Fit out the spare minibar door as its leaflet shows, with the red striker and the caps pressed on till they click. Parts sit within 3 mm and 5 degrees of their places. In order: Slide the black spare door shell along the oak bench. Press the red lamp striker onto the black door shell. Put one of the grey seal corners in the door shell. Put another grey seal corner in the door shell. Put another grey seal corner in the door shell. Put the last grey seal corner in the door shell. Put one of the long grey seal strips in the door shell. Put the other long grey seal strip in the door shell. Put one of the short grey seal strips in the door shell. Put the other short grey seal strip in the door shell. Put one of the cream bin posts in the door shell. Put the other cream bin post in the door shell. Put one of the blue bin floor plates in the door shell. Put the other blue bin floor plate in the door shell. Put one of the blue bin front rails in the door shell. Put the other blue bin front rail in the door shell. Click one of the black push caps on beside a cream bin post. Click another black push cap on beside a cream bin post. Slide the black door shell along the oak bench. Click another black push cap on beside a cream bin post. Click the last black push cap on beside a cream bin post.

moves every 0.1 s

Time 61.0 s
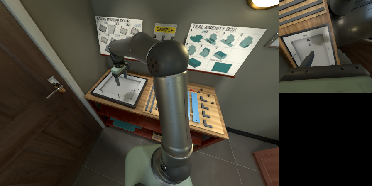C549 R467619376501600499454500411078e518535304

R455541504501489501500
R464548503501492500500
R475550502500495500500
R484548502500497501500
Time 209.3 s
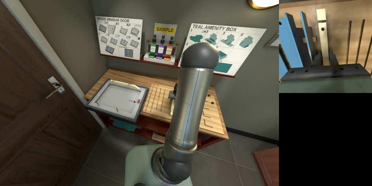C549 R572671364500600500405500531025e545541315

hold
R500500500500500500475
hold
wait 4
R500499500
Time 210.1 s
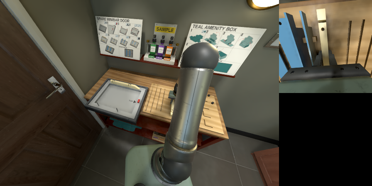C549 R572671364500600500405500531019e545541315

R500494500
R500486500
R496478500500501500500
R489472499500503500500
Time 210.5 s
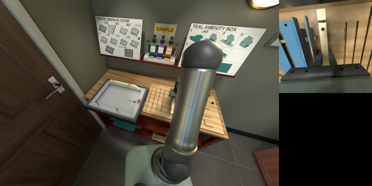C549 R571663364500600500405500532019e544538311

R472469498500507500500
R455471497500511500500
R443478497500515500500
R439485497500518500500
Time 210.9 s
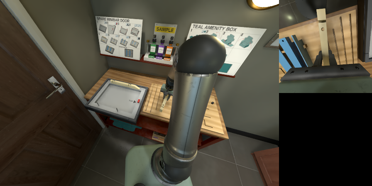C549 R553653363500600500412500547019e534532300

R436490496499521500500
R435493496500522500500
R435495496500523501500
R435497496500524501500e474501493
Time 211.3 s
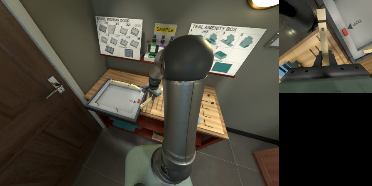C549 R525649361500600500432500573019e524530294

R435499497500525500500
R435499496500525500500
R435499496500525501500
R435500496500525501500
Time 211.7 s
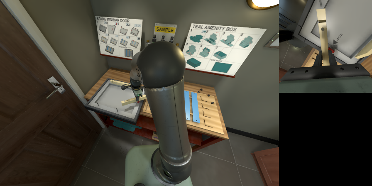C549 R492649360500600500469500595019e511532293

R435500496500525500500
R435500496501524500500
R435500496501522500500
R437500497500521500500
